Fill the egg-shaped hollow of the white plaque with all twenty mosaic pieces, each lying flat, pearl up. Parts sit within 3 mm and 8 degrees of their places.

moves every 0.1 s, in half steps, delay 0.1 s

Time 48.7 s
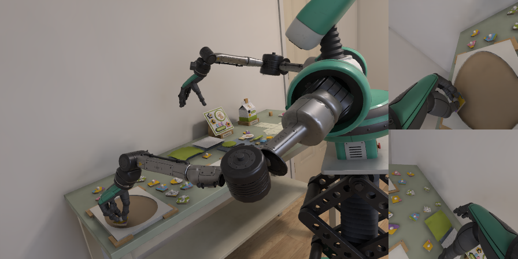C516 R490558546500600500414499550096t515488623i521606624m504606625r487607622l472604602e586533568 L423615434499600500596501472005t515463624i524444625m506442625r490459561l479460556e518569381

L501514496
L499508496
hold
L500500498t501497499m500502499
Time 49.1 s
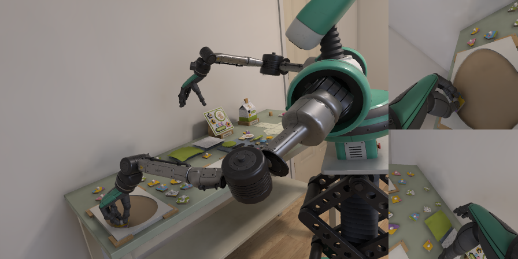C516 R490558546500600500414499550096t515488623i521606624m504606625r487607622l472604602e586533568 L423617434499600500596501472005t515463624i524444625m506442625r490459561l479460556e519569381

Lt500499500i500501500m500501500
Lt500501500i500499500m500499500
L500500500t500501500i500498500m500498500
Lt500502500i500497500m500498500
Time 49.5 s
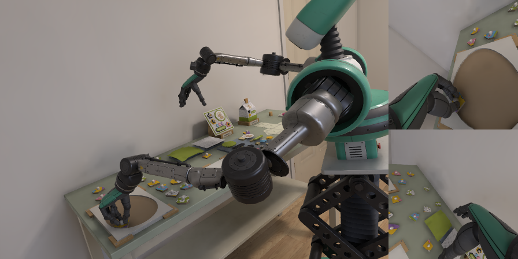C516 R490558546500600500414499550096t515488623i521606624m504606625r487607622l472604602e586533568 L423618433499600500596501472007t515464624i524443625m506441625r490459561l479460556e519569381

Lt500503500i500497500m500497500
Lt500504500i500497500m500497500
hold
Li500498500r500500502l500500502
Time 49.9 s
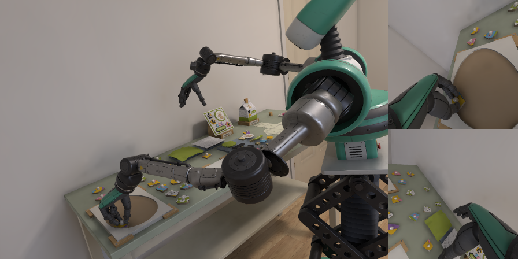C516 R490558546500600501414499550096t515488623i521606624m504606625r487607622l472604602e586533568 L423618433499600500596501472015t515468624i524439625m506438625r490459561l479460556e519569381

Lt500501500i500498500r500501503
L502496500
L502480500500504500500r500500502l500500502
L505462507500510500500r500500502
L524452538500528500500
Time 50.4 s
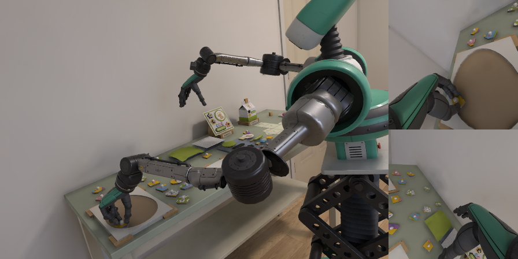C516 R490558546500600500414499550096t515488623i521606624m504606625r487607622l472604602e586533568 L423615434499600500596501471016t515469624i524438625m506437625r490460565l478460558e518568380

L550456572500548500500l500501501
L567474597498562500500
L571490606500564498500
L574498611500566498500l501500500
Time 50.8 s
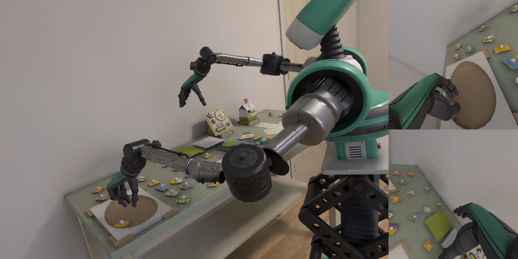C516 R490558546500600501414499550096t515488623i521606624m504606625r487607622l472604602e586533568 L433608449499600499580501440016t515469624i524438625m506437625r490460566l478461559e518568381

L572500608500564498500
L574500609500564498500e482512543
L573500606500564498500
L573498606500566498500
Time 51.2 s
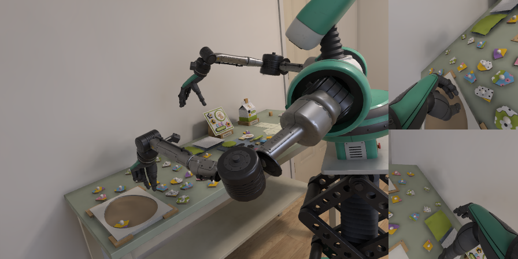C516 R490558546500600501414499550096t515488623i521606624m504606625r487607622l472604602e586533568 L448608471499600499546500411016t515469624i524438625m506437625r490460566l479461559e515571390

L572498608502566498500
L572498608502564498500
L573500606500562498500
L566500599500558498500
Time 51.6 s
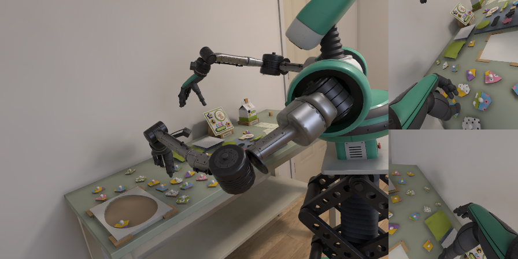C516 R490558546500600501414499550096t515488623i521606624m504606625r487607622l472604602e586533568 L463608493500600500501500400016t515469624i524438625m506437625r490460566l479461559e511574406

L559502585500552500500
L540506558500538500500
L525512534500524500500
hold
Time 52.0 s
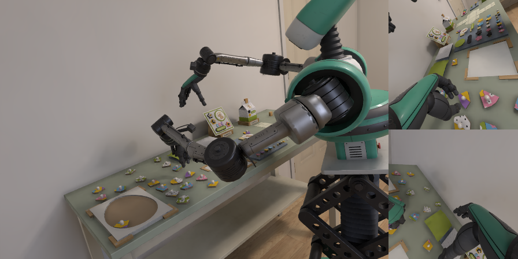C516 R490558547500600500414499550096t515488623i521606624m504606625r487607622l472604602e586533568 L474609508500600500469500405016t515469624i524437625m506437625r490460566l479461559e510574420

L503502503502504500500
hold
L500500500500500500500
hold
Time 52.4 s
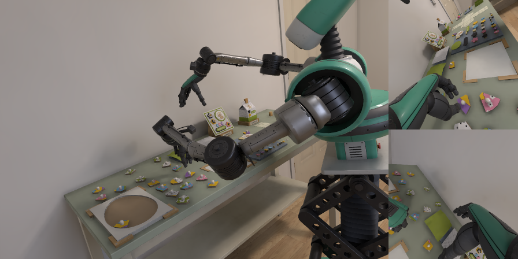C516 R490558546500600501414499550096t515488623i521606624m504606625r487607622l472604602e586533568 L475610509500600500465500406016t515469624i524437625m506437625r490460566l479461559e511575420

hold
hold
L500516498
L502534498
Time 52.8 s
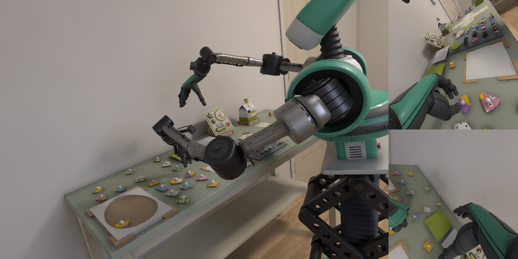C516 R490558546500600500414499550096t515488623i521606624m504606625r487607622l472604602e586533568 L475611509500600500466500406016t515469624i524437625m506437625r490460566l479461559e511575420

L502546498e505510495
L502542498
L500528498
L502516498
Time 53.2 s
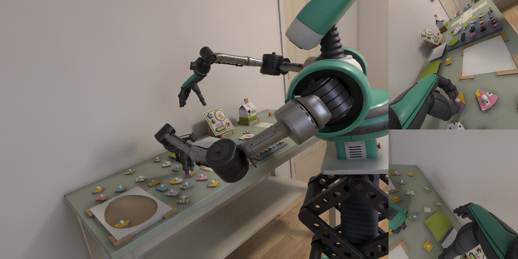C516 R490558546500600500414499550096t515488623i521606624m504606625r487607622l472604602e586533568 L475619509500600500466500406016t515469624i524437625m506437625r490460566l479461559e512577420

hold
L500502500t500497500i499502500m500503500
Lt500495500i499504500m500505500
hold
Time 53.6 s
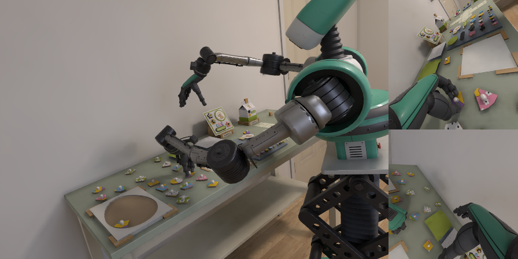C516 R490558546500600501414499550096t515488623i521606624m504606625r487607622l472604602e586533568 L475620509500600500466500406012t515467624i524439625m506440625r490460566l479461559e512577420

Lt500495500i500504500m500505500
Li500504500
Lt500497499i500501500m500501499r500500499
Lm500501499r500500497l500500498
L500498498t500494499i500502500m500503499
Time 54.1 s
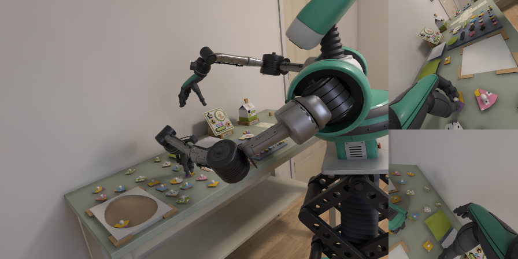C516 R490558546500600500414499550096t515488623i521606624m504606625r487607622l472604602e586533568 L475620509500600500466500406006t515464625i524442625m506443625r490460566l479461559e512577420

L500490498500498500500i500502499r500500497l500500497
L499472496500490500500t500495499r500499498
L493454486500476500500
L470446448500448500500
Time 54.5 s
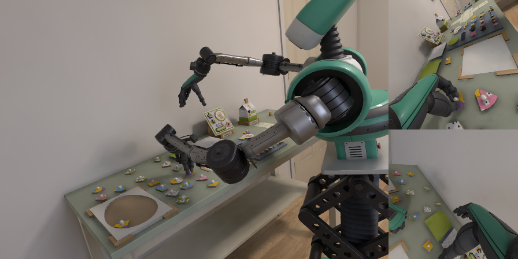C516 R490558546500600500414499550096t515488623i521606624m504606625r487607622l472604602e586533568 L475616508500600500470500405005t515463625i524442625m506443626r490459562l479461556e511576417

L450448411500424500500
L438466384500412500500
L433484377500410500500
L431496376500410500500
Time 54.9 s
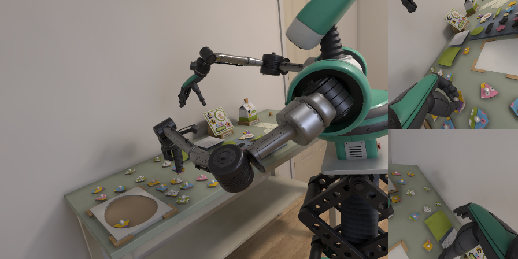C516 R490558546500600500414499550096t515488623i521606624m504606625r487607622l472604602e586533568 L466608493500600500514500401005t515463625i524442625m506443626r490459562l479461556e513574400

L431498376500408500500
L433500377500408500500
L431500376500408500500e520472447
L431500376498410500500e513474462
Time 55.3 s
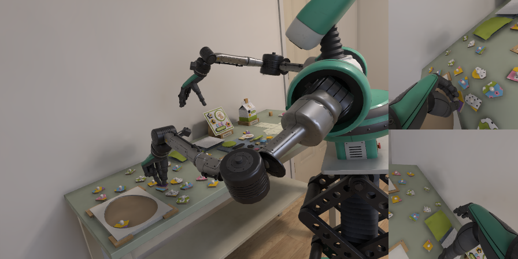C516 R490558546500600500414499550096t515488623i521606624m504606625r487607622l472604602e586533568 L450608464500600500577500436005t515463625i524442625m506443626r490459562l479461556e519569380

L431500376498410500500
L435508385498414500500
L442516399498422500500
L467528437498448500500
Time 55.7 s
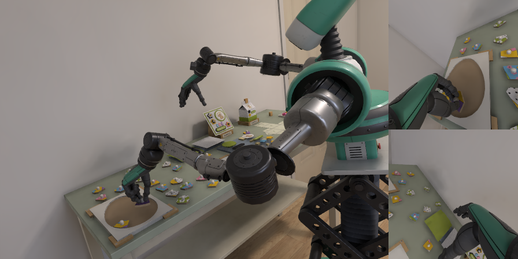C516 R490558546500600500414499550096t515488623i521606624m504606625r487607622l472604602e586533568 L436608440501600500600499492005t515463625i524442625m506443626r490459562l479461556e520567377

L487534475498474500500
L498526498
hold
hold
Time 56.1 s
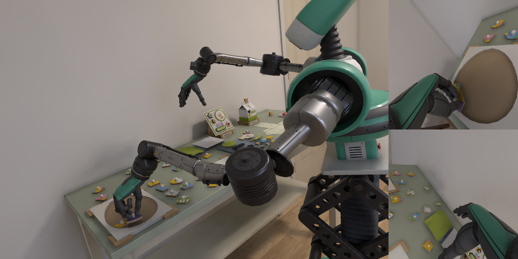C516 R490558546500600501414499550096t515488623i521606624m504606625r487607622l472604602e586533568 L433614434501600500600499510005t515463625i524442625m506443626r490459562l479461556e520569378

L502500502500500500500
hold
hold
hold
L502502500498508500500
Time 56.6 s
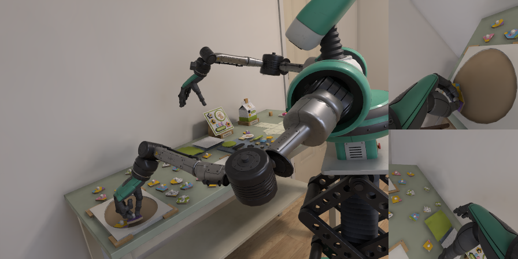C516 R490558546500600501414499550096t515488623i521606624m504606625r487607622l472604602e586533568 L433614435501600500600499510005t515463625i524442625m506443626r490459562l479461556e520569378

L504506501498514502500
L502514500498512502500
L502520500
L499516496
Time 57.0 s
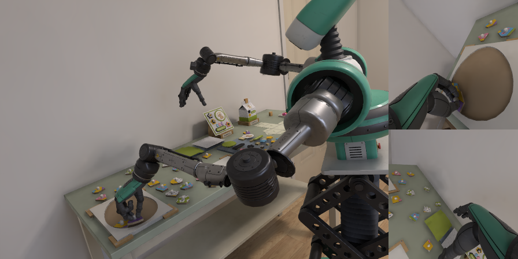C516 R490558546500600501414499550096t515488623i521606624m504606625r487607622l472604602e586533568 L434616435500600498600500503005t515463625i524442625m506443626r490459562l479461556e521569377

L497508493
L497502495
L498502498t500497499r500500499l500500499
Lt500499500i500501500m500501500
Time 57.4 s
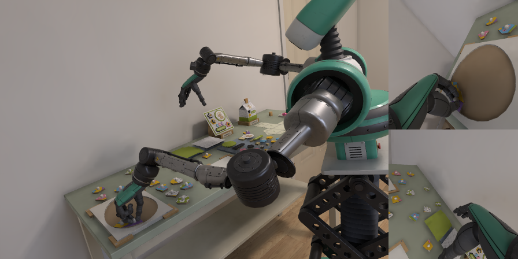C516 R490558546500600501414499550096t515488623i521606624m504606625r487607622l472604602e586533568 L433618434500600498600500503005t515463625i524442625m506443626r490459562l479461556e521569377

Lt500501500i500499500m500499500r500500501l500500501
Lt500501500i500498500m500498500r500500501l500500501
Lt500502500i500498500m500498500
Lt500503500i500497500m500497500
Lt500506500i500496500m500495500
Lt500507500i500497500r500500502l500500502
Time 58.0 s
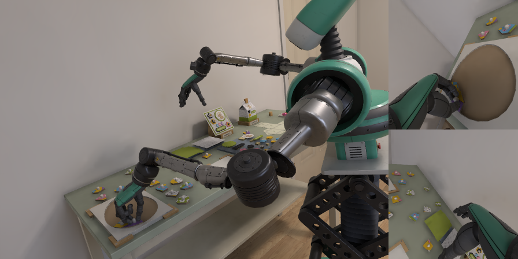C516 R490558546500600500414499550096t515488623i521606624m504606625r487607622l472604602e586533568 L433618434500600498600500503010t516465624i524440625m506440626r490459562l478461556e521569377

hold
Lt499504500m500499500
L502496500t499503500r500500502l501500501
L502480500l501500501
